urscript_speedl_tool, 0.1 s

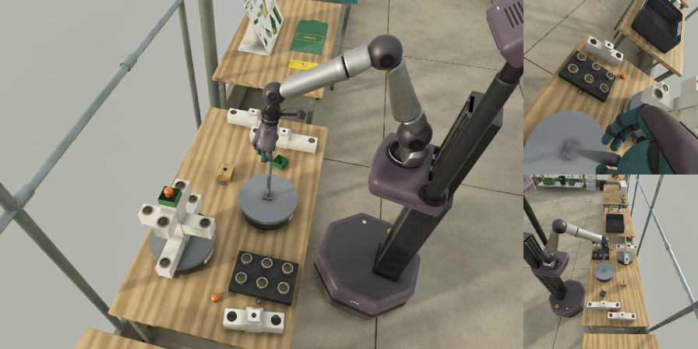R 53 993 902, 10 96 27, -34 28 -90, 24, tips 15 27 124, 24 66 125, 6 66 125, -10 40 66, -21 39 60. Base. Camera 1359, 2 78 63, 100 -2 0

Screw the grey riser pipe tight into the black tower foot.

speedl(in_tool([0.009, 0.006, 0.006, 0.03, -0.66, -2.05]), a=5)
rq_move(190)
set_thumb([0.000, 0.000, 0.000])
set_index([0.000, 0.000, 0.000])
set_middle([0.000, 0.000, 0.000])
set_ring([0.000, 0.000, 0.000])
set_little([0.000, 0.000, 0.000])
set_base([0.000, 0.000, 0.00])
